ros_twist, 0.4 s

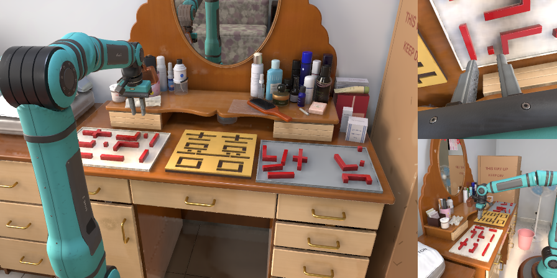R 642 13 144, 13 0 -99, 3 100 1, 26. Camera -555 -416 696, 87 12 -48, 13 -99 -2

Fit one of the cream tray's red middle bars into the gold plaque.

twist: {linear: {x: 0.013, y: -0.058, z: -0.171}, angular: {x: 0.00, y: -0.16, z: -0.03}}
gripper: {position: 0.026}
